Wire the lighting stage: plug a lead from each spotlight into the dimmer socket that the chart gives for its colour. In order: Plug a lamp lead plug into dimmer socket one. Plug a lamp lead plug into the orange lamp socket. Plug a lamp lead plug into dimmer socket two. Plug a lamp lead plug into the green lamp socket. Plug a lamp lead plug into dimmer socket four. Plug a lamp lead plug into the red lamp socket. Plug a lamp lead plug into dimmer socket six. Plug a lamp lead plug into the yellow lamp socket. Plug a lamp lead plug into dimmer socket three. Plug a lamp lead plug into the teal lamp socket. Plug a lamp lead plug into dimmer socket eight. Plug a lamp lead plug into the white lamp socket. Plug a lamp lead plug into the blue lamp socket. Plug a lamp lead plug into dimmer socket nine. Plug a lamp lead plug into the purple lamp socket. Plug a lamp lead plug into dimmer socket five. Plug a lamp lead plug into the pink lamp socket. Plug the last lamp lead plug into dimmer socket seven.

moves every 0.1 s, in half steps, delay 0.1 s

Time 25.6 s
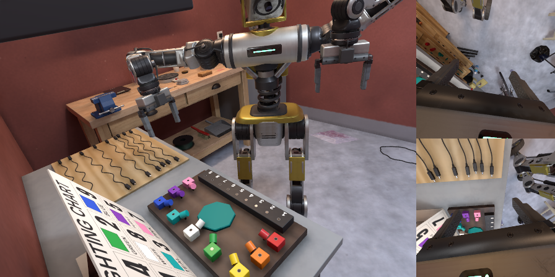C527 R449587445513598489564500576110e420539520 L588568428500600500597500476110e654495451

hold
hold
R498510504498498496460
R495522508495498492460
R489542513489500487460
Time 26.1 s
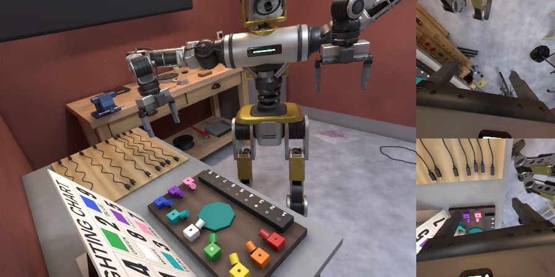C527 R449588445514598488564500577095e421538521 L588568428500600500597500476110e654495451

R485558517484500481460
R480566522482500477467
R478568524482498477500
R478566522482498479500
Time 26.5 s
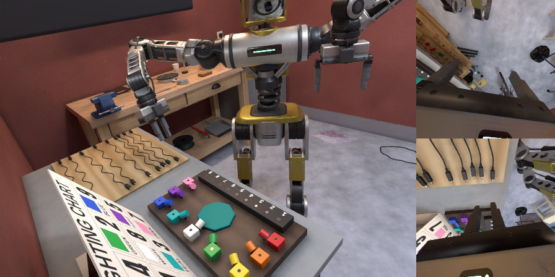C527 R446600449527594479564499577022e424528529 L588568428500600500597500476110e654495451

R480562520482500481500
R485546515487500485500
R491528511493500493500
R496514504
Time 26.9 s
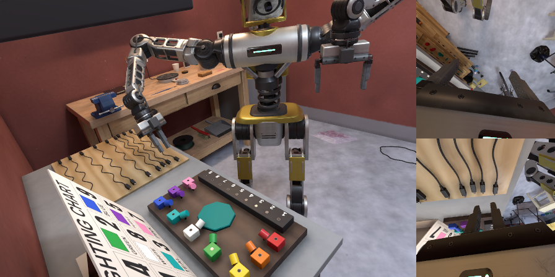C527 R442613453540586468563500578022e425527531 L588568428500600500597500476110e654495451

hold
R500500500500500500500
hold
hold
R502508500493506493495
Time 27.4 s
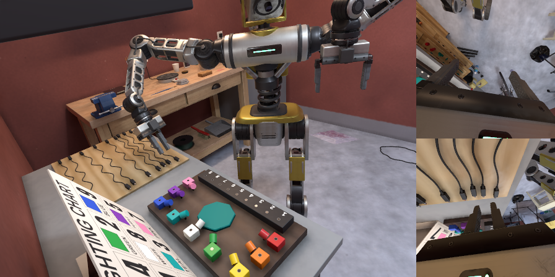C527 R441614454541585467563500578022e425527531 L588568428500600500597500476110e654495451

R504518500485514487500
R504526500480520482500
R502530500480524478500
R500530500485518483500
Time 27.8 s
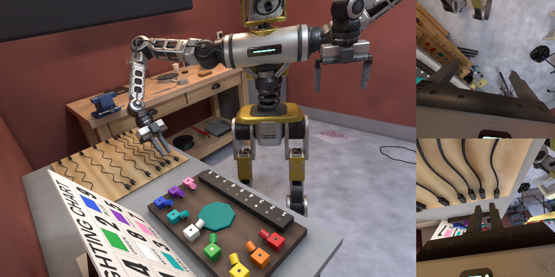C527 R442619454545576453572500570017e425529533 L588568428500600500597500476110e654495451

R500526500
R500522500498502498500
R500520500
R500514500
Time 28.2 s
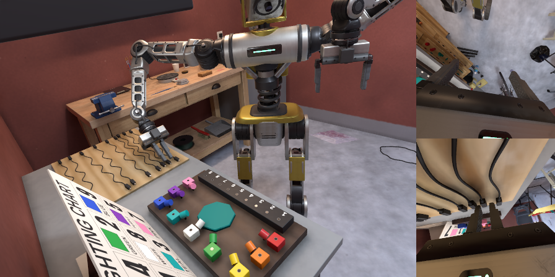C527 R442625454546570446576500565017e424533532 L588568428500600500597500476110e654495451

R502508500500500500483
hold
hold
hold
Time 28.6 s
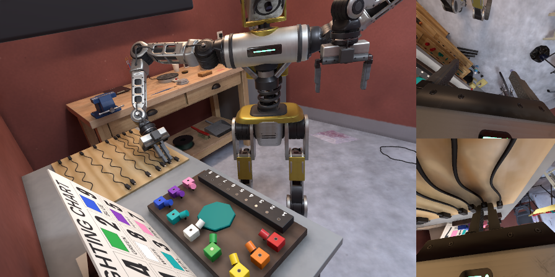C527 R442626454546570446576500565011e424534531 L588568428500600500597500476110e654495451

hold
hold
R500486500
R502466496498496502500
R513442487491488513500
